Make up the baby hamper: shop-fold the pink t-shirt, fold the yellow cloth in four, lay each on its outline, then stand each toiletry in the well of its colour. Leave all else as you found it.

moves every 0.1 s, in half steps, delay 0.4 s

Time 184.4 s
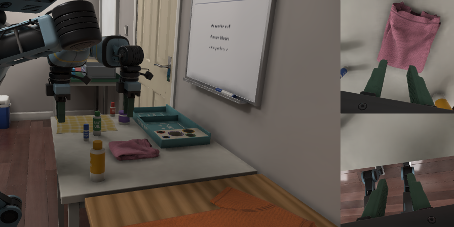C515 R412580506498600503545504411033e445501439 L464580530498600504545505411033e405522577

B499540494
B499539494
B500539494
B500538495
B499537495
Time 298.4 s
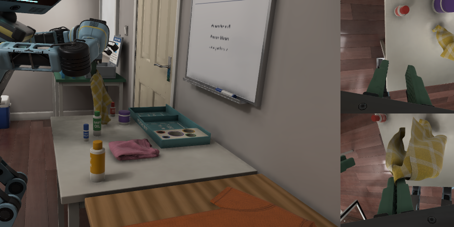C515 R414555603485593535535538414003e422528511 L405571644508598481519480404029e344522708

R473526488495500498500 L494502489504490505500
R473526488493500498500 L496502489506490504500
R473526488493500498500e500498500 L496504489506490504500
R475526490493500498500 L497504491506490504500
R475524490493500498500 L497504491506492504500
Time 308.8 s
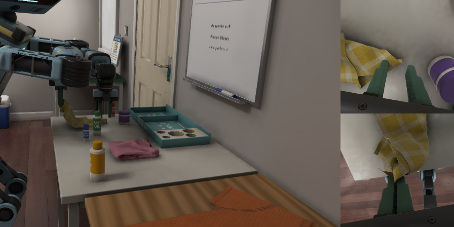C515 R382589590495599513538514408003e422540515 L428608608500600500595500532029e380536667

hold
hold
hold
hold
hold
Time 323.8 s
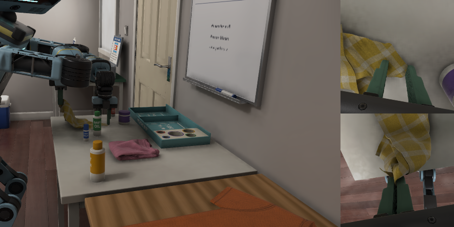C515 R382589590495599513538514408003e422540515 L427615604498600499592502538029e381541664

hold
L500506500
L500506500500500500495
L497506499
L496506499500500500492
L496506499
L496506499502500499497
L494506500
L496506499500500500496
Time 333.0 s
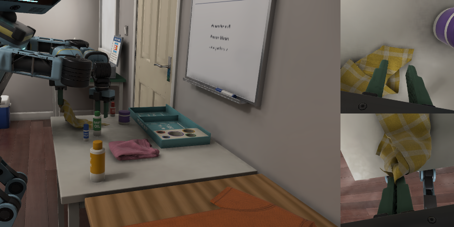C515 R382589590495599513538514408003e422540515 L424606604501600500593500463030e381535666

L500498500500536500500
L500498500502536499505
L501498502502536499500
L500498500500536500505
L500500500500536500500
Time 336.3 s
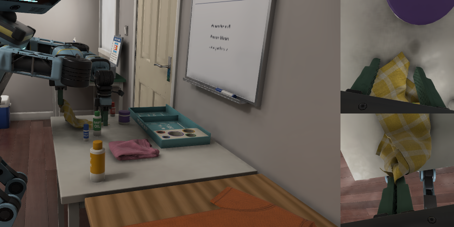C515 R382589590495599513538514408003e422540515 L427614605500600500538500407055e381539664

L500504500
L500504500
L500504500
L500504500499500498495
hold
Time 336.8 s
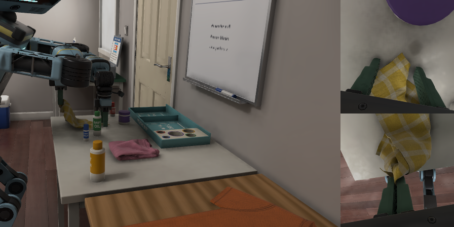C515 R382589590495599513538514408003e422540515 L427615605500600500538500407055e381539664

L501504497498500501500
hold
L501502497497500499494
hold
hold
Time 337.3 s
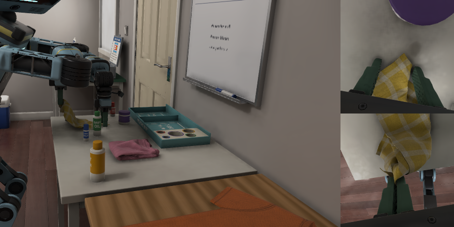C515 R382589590495599513538514408003e422540515 L426616605500600501538501407051e381540664

hold
L501502497500500500493
L501504497
hold
L501502497
L499502498497500499496
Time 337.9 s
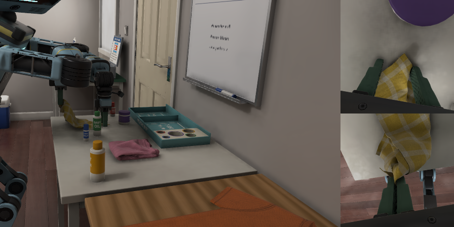C515 R382589590495599513538514408003e422540515 L427616605500600500538500407045e381540664

hold
L500504500
L500504500500500500500
L500504500500500500494
hold
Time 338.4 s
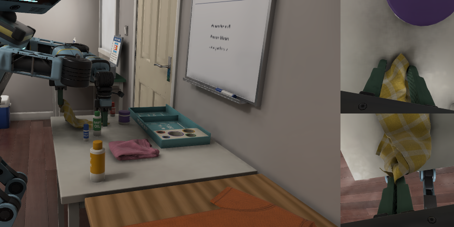C515 R382589590495599513538514408003e422540515 L427616605500600501538501407035e381540664

L501502496
hold
L501502496498500501495
L501502497
hold
L501504497499500498500
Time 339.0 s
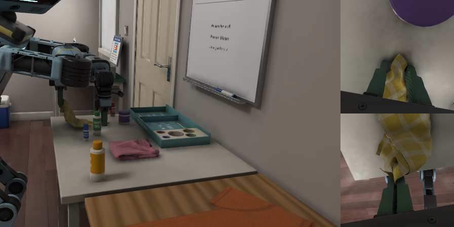C515 R382589590495599513538514408003e422540515 L426616605500600500538500407029e381540664

L501504497499500498494
L501502497
hold
hold
L501502497497500499495
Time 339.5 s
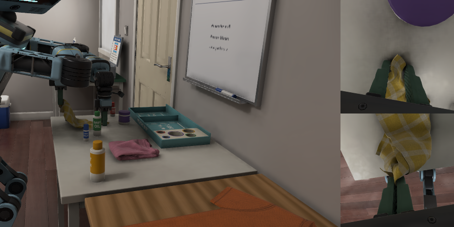C515 R382589590495599513538514408003e422540515 L427616605500600500538500408024e381540664

hold
L501504497500500500500
hold
L501504497500500500495
L499502498
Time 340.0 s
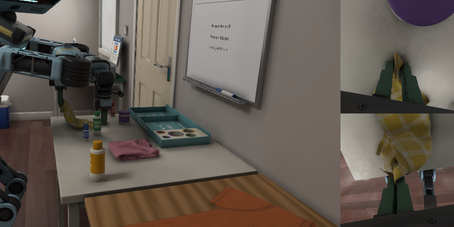C515 R382589590495599513538514408003e422540515 L427616605500600500538500407014e381540664

hold
hold
L500504500497500499495
L500504500497500499495
L501504497500500500500
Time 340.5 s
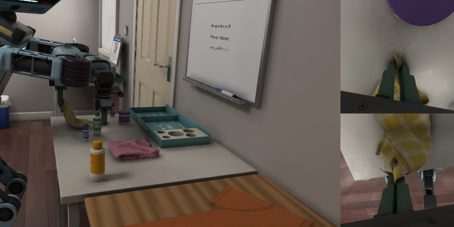C515 R382589590495599513538514408003e422540515 L427616605500600501538501407009e381540663

hold
L499502498
L499502498500500500490
hold
hold
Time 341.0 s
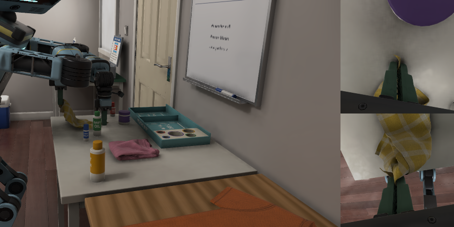C515 R382589590495599513538514408003e422540515 L427616605500600500538500407004e381540664

L502504499
hold
hold
L500502500
hold
hold
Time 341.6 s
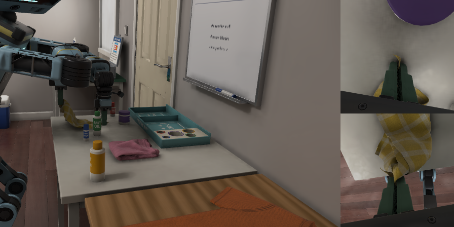C515 R382589590495599513538514408003e422540515 L427616605500600501538501407003e381540664

hold
R497504499498500501500 L504500499
R495508498496500499500 L508496497
R491514499495500498500 L511490494497500499500
R487518498495500498500 L515484495
R484524497 L517482494
R487526498497500497500 L518482492
R487524498495500498500 L518484490
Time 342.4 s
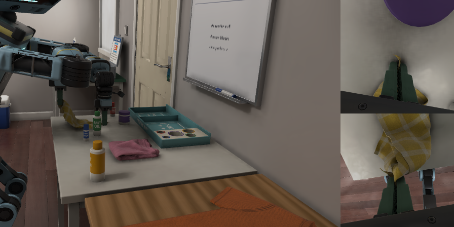C515 R381589590495599511538513408003e422540516 L427616604500600500538500407003e381540663

R487524500495500498500 L517484488
R490524501495502498500 L517486488
R492524501495500498500 L517490483
R494524502495500498500 L517492483
R494522502493500498500 L517492481
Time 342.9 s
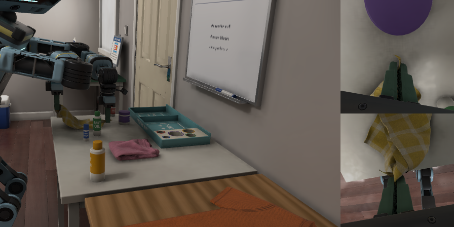C515 R378595589497600508538508408003e421543520 L432611602500600499538499407003e382538660

R494518502493500498500 L514492487
R497512503495500498510 L511494490
R498506501497500499506
R500500500500500500504 L501500497
R500498500500500500500
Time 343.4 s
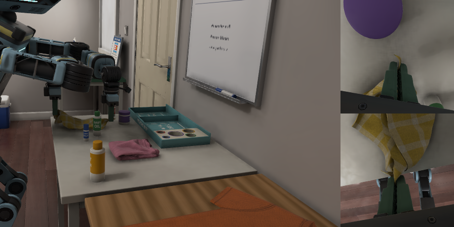C515 R376602590499600502538503407003e420546525 L436608598500600499538499407003e384537654

R500498500500500500509
R500498500 L500500500
R500498500500500500507
R500498500
hold
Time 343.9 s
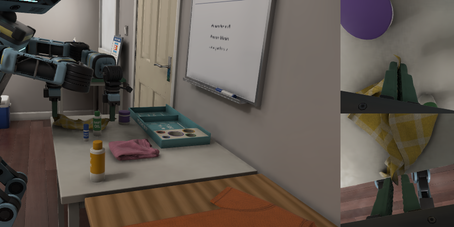C515 R375603590500600500538500407015e419547527 L438608597500600499538499407003e385537652

hold
hold
hold
R500486500500502500500
R501472502500506500500
R501458504500508500500
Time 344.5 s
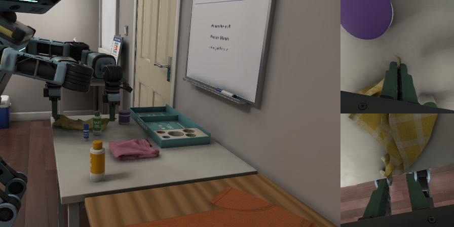C515 R375603590500600500538500407030e419546527 L438608597500600499538499407003e385537652

R502450506500508500500
R504454505499506498500
R505466507498508501500e501474510
R506480511498514501500
R509490514500520500500
